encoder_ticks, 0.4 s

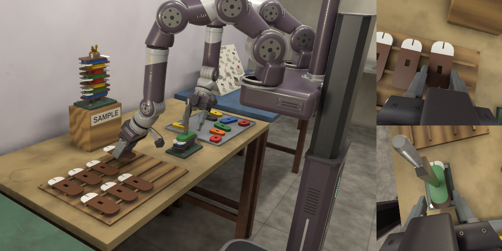R joints -29 57 13 110 -62 -29 2, 355 84 875, 1 49 -87, 100 -2 0, 57. L joints 33 48 43 86 -34 -30 3, 453 375 837, 54 2 -84, 4 -100 0, 49. Torso joints 805. Base. Camera -276 1169 1347, 48 -80 -35, -84 -53 7
1720,2692,2191,3299,1344,1715,2069,57,2428,2594,2541,3023,1666,1704,2078,49,805,0,0,2048

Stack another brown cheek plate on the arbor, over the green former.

1832,2627,2264,3360,1496,1673,1961,57,2301,2397,2611,3169,1996,1693,2053,39,805,0,0,2048
